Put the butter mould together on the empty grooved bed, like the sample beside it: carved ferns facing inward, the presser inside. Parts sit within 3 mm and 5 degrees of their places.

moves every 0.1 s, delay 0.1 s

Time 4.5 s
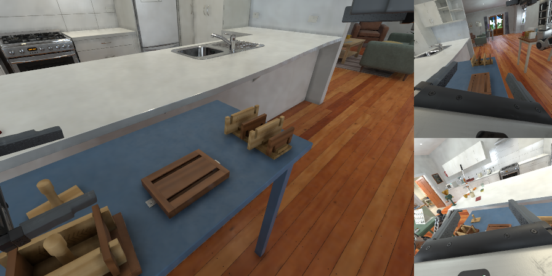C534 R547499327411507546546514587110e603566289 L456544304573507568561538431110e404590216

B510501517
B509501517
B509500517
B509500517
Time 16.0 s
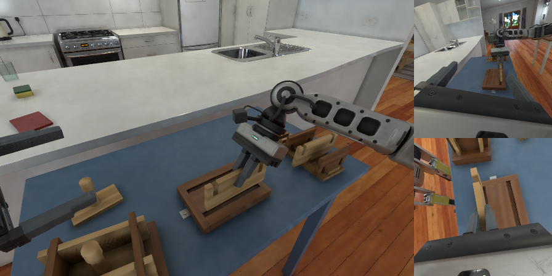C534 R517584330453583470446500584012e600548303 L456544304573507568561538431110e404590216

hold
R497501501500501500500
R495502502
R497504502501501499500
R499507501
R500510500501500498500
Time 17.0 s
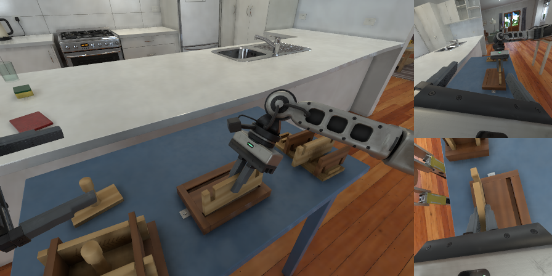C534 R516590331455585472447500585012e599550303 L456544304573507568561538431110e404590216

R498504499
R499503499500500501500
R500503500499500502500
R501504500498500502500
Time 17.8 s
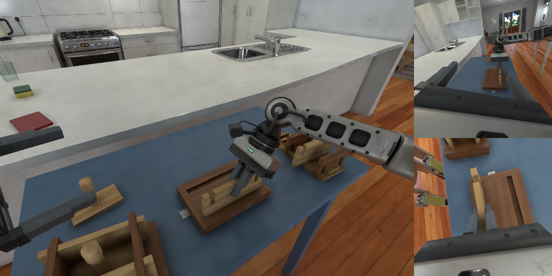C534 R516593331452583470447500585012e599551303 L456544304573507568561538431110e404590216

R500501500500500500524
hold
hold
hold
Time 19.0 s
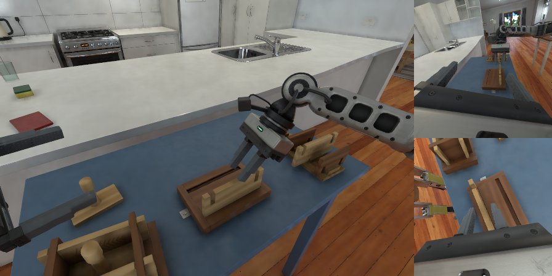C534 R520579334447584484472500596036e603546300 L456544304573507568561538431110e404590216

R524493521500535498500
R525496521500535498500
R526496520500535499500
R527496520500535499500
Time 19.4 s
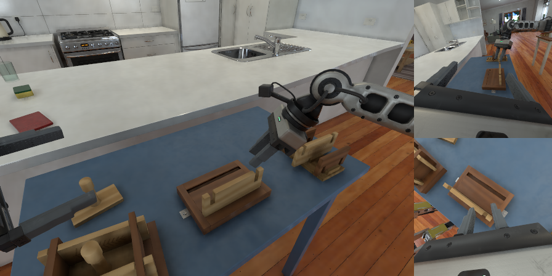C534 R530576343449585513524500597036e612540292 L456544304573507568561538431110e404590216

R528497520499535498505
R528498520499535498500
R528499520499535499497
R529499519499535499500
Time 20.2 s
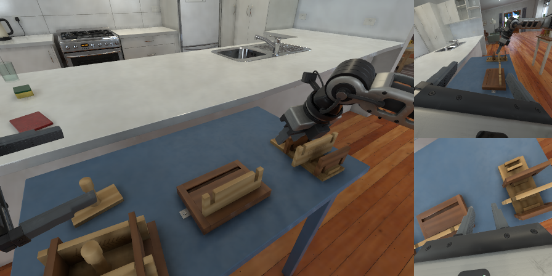C534 R556574360488588546597500525038e616537287 L456544304573507568561538431110e404590216

R529500516499535500505e492502511
R530500515498535500500e490501514
R529502514498535500500e488505515
R529501514499535500500e487505515
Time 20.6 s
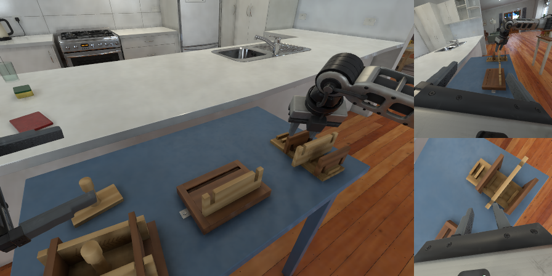C534 R569574367513589544596500472043e613537292 L456543304573507568561538431110e404590216

R529503513498535501500
R528504513499535501500
R526506513499533501500
R520508509499528500503
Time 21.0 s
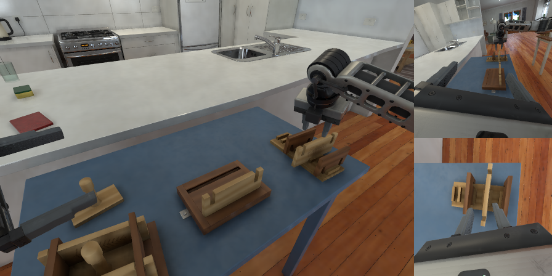C534 R582576373531590530568500427043e607540298 L456544304573507568561538431110e404590216

R512510505500522500500
R505508502500512500494
R502504501
hold
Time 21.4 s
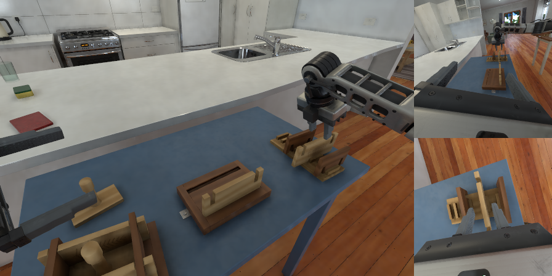C534 R586579375538591519546500411040e602542303 L456544304573507568561538431110e404590216

hold
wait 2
R506507503
R511516506500500500495
R510526505
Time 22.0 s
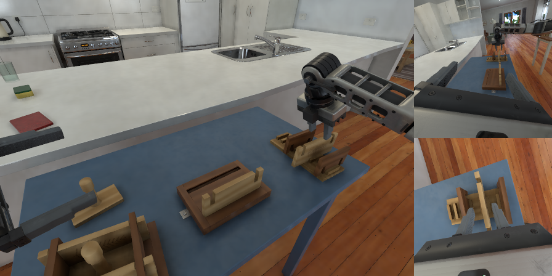C534 R587580376538591520547500412040e602542303 L456544304573507568561538431110e404590216

R505530503500499500494
R502527501
R500520500
R500510500
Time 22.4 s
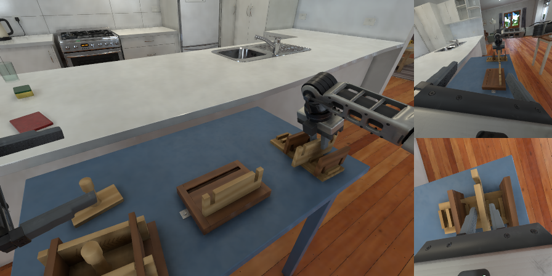C534 R590592377537591519547499412029e602545302 L456544304573507568561538431110e404590216

R500503500
hold
R500500500500500500471
hold
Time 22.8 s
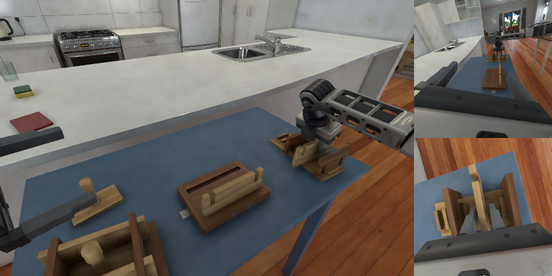C534 R590595377537591520547500412029e602546302 L456544304573507568561538431110e404590216

hold
hold
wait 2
R500489500
R499477500
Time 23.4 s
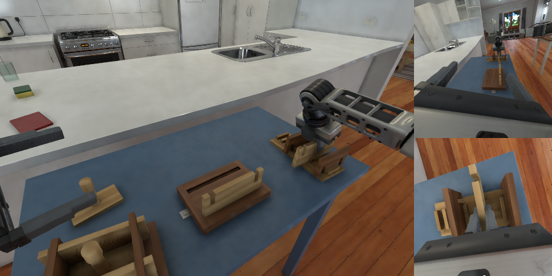C534 R590595377537591520547499412012e602546302 L456544304573507568561538431110e404590216

R492467498
R482463494500499500500
R468467490
R457476486500498500500
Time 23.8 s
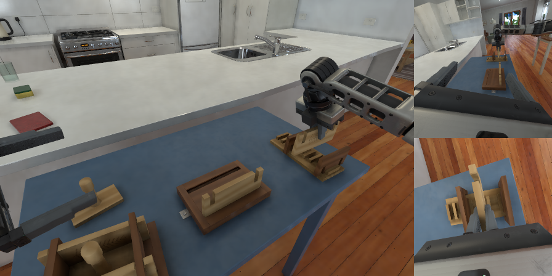C534 R585580375537591520548500412012e601543303 L456544304573507568561538431110e404590216

R451484484500498500500
R449490483500498500500e483493514
R447494483e483485514
R447496483499499501500e480482515
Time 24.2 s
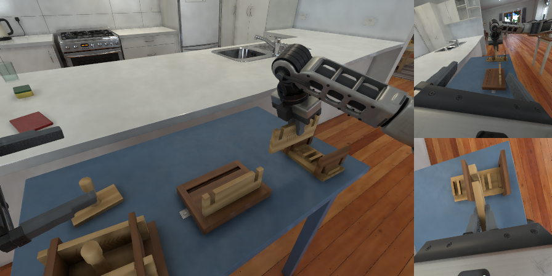C534 R563574368537590522551500414012e595541308 L456544304573507568561538431110e404590216

R448499483499498501500e477483515
R448501483e474482515
R448502482500499500500e470482515
R448503482e466481514 Le501500500
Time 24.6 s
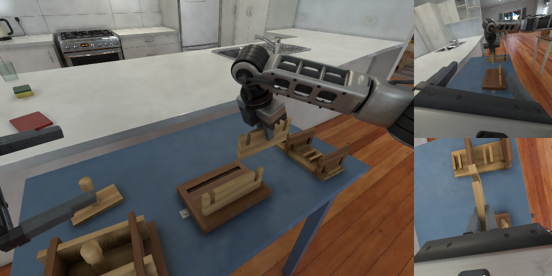C534 R540573361536591522552500415012e585533315 L456543304573507568561538431110e404590216

R448505483e462479512
R450509484e459481510
R455514485e464485506
R464518488e469493504
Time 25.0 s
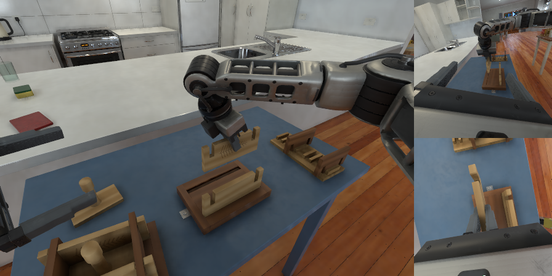C534 R517577353536590522553500415012e569525320 L456544304573507568561538431110e404590216

R478518493
R490516496
R497510499
R499504500
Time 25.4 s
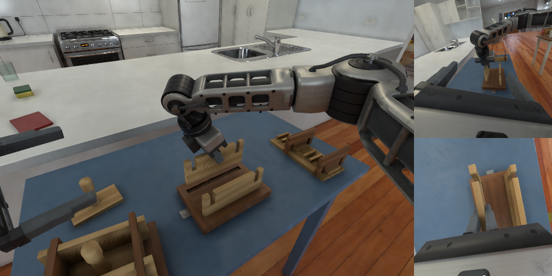C534 R509584350536591522553500415012e559525321 L456544304573507568561538431110e404590216

hold
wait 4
R501504501500500501500
R502509501499500502500
R502512501
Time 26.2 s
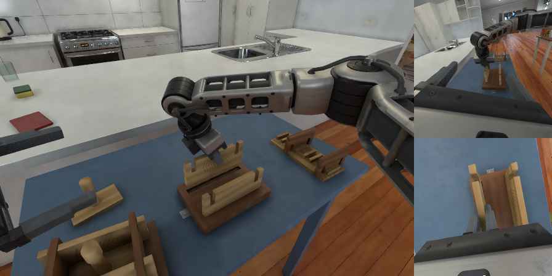C534 R509585351535591522553500415012e559526322 L456544304573507568561538431110e404591216

R500512501499500501500
R500510500
R500507500
R501505500
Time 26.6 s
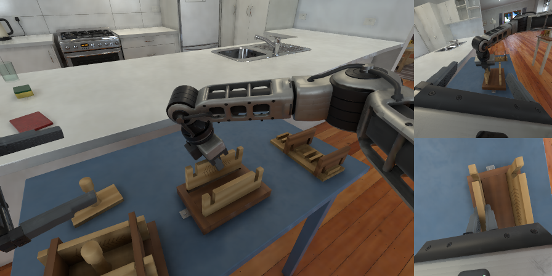C534 R510590351534592521553500415012e560528322 L456544304573507568561538431110e404590216

R501504501
R501503501
R500503500501500499500
R500504499502500498500
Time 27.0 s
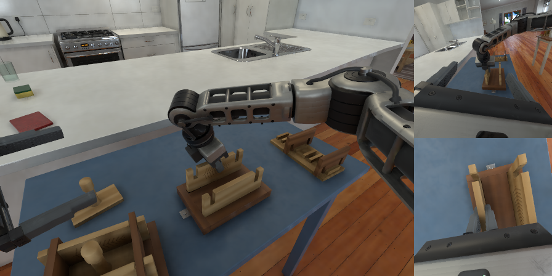C534 R510592351534592521553500415012e560529322 L456544304573507568561538431110e404590216

R499504499501500498500
hold
hold
R500500500500500500500
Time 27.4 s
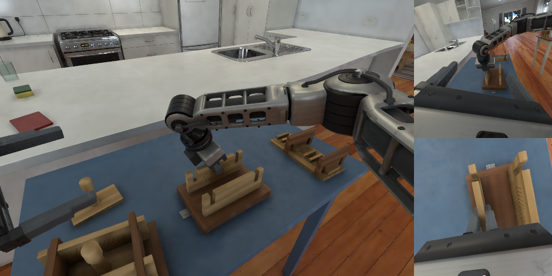C534 R509593351536591522553500415012e558530322 L456544304573507568561538431110e404590216

hold
R500501500500500500524
hold
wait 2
R500498500
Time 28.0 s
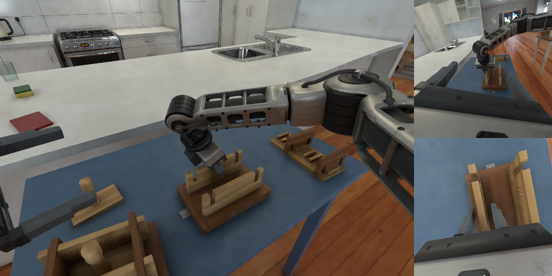C534 R510594351536591522553500415036e558530322 L456544304573507568561538431110e404590216

R500489500
R500479500
R503472500
R510469501
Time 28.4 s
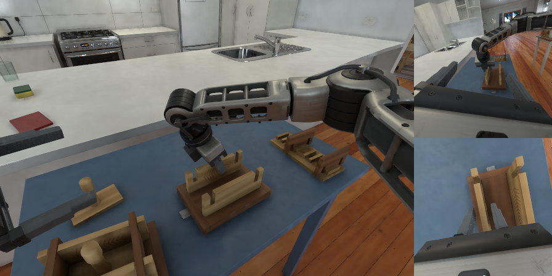C534 R509589351536591522553500415036e559528322 L456544304573507568561538431110e404591216

R526474504501501499500
R542483506501501498500
R551491507501501498500
R553495507501501498504
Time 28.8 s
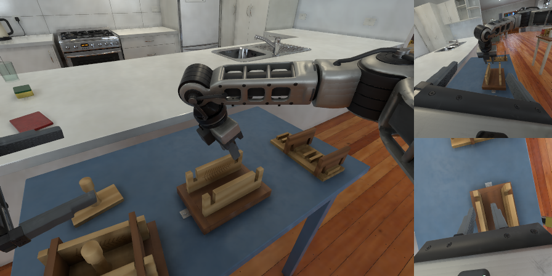C534 R520578353537590523552500415036e569522320 L456544304573507568561538431110e404590216

R554496507501502498500
R554497507501502498500
R554499507501501498500e536500481
R554500507501501498500e534499479
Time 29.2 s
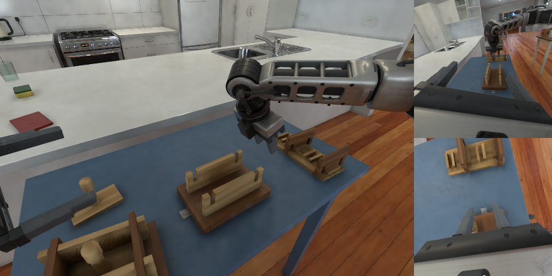C534 R544576356540589524550500414040e588522313 L456544304573507568561538431110e404590216

R554500508501502498500
R553501507501502498500
R554502507501501497500
R553502507501501498500
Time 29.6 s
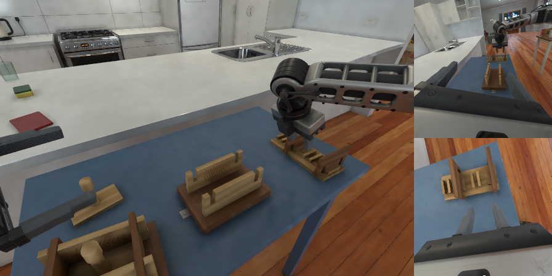C534 R568576359543587524548500412040e602523303 L456544304573507568561538431110e404590216

R548504506501501498500
R541506506501501498500
R530508504
R518508502500501499500
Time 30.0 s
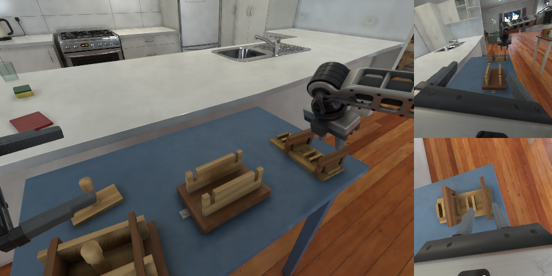C534 R589578362546586524547500412040e611526294 L456544304573507568561538431110e404590216

R508506501
hold
hold
hold
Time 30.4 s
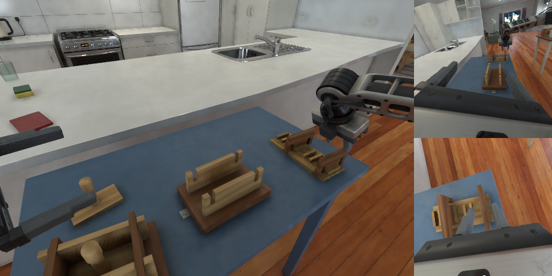C534 R594581362547585524546500411040e613527292 L456544304573507568561538431110e404590216

R504505502
R508510505
R510517505
R508522504500499500495
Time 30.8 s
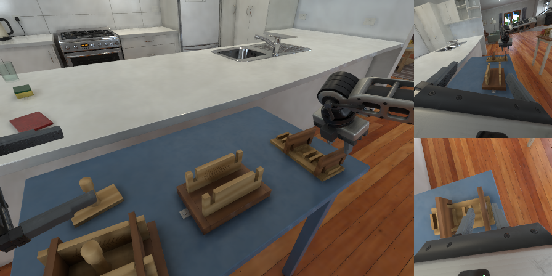C534 R596583363547585524546500411040e613528292 L456544304573507568561538431110e404590216

R504525502
R501524500501500500494e497501502
R500519500
R500513500
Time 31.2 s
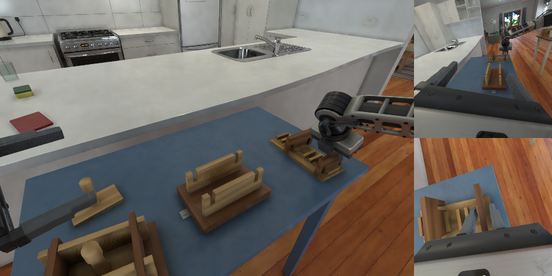C534 R598595364547585525547500412029e612530293 L456544304573507568561538431110e404591216

R500507500
hold
hold
R500500500500500500472
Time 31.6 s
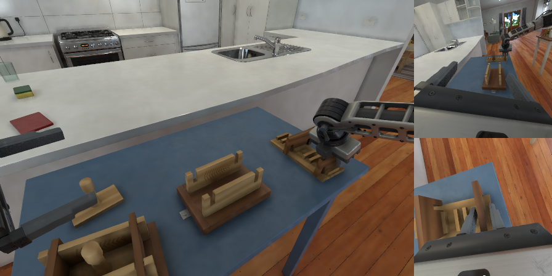C534 R598597364547585525547500412029e612530294 L456544304573507568561538431110e404591216

hold
hold
hold
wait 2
R500491500
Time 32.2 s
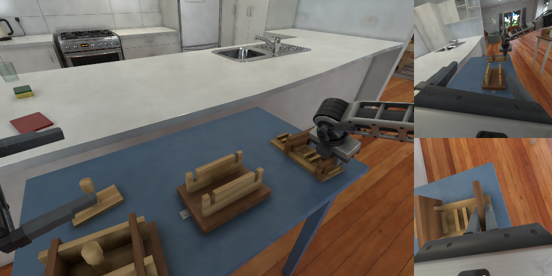C534 R598597364547585525547500412011e612530294 L456544304573507568561538431110e404591216

R499480500500499500500
R495469499500493500500
R491463499500487500500
R483464497500485500500
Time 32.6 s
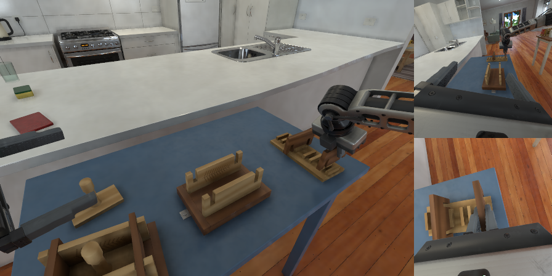C534 R597587364545585528553500415011e613529292 L456544304573507568561538431110e404591216

R475468494499483500500
R468474492499482500500
R465479491500483500500
R462484490500483500500
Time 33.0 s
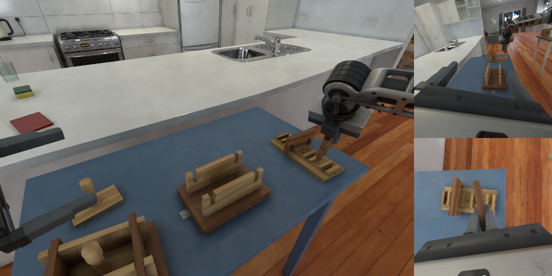C534 R585574361536585538573500432011e616527288 L456544304573507568561538431110e404591216

R460487489500483500500
R460490488500483500500
R459492489500482500500e494492507
R459493489500482500500
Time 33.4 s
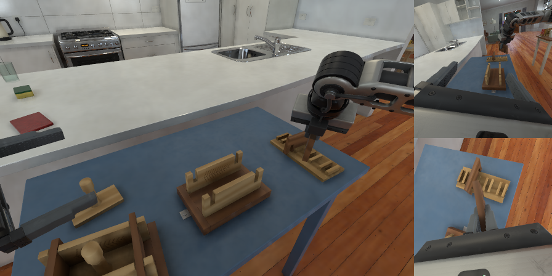C534 R567569356525585547589500454011e614526290 L456544304573507568561538431110e404591216

R458494488500482500500
R458496487499483500500
R459497488500483501500
R458498488500482501500
